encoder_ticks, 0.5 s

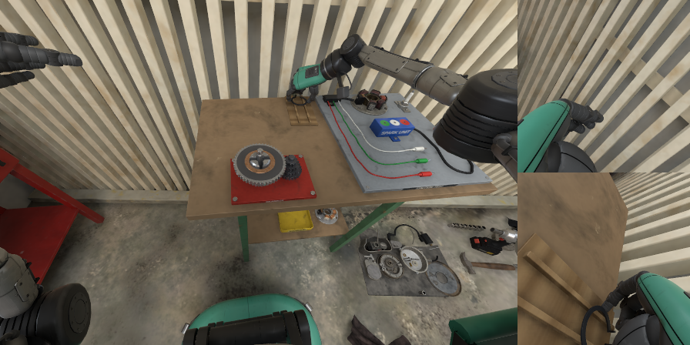R joints 101 32 -99 40 130 -51 -90, 758 -249 841, 42 -11 -90, 25 97 0, 36, tips 15 12 125, 15 80 125, 6 44 71, -10 40 63, -21 39 57. L joints 34 16 13 141 18 -90 84, 535 260 1079, 75 -57 -34, -60 -80 2, 96, tips 15 12 123, 21 -106 124, 4 -106 125, -13 -107 122, -28 -104 102. Torso joints 167. Base. Camera 179 -12 1200, 60 -11 -80, -14 -99 3
3199,2409,924,2505,3525,1473,1020,36,15,12,125,15,80,125,6,44,71,-10,40,63,-21,39,57,2439,2228,2192,3655,2255,1022,3001,96,15,12,123,21,-106,124,4,-106,125,-13,-107,122,-28,-104,102,167,0,0,2048

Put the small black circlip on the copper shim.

3207,2411,925,2509,3520,1467,1027,20,15,18,124,16,74,125,7,44,65,-10,41,58,-21,40,53,2439,2228,2192,3655,2255,1022,3001,96,15,12,123,21,-106,124,4,-106,125,-13,-107,122,-28,-104,102,167,0,0,2048
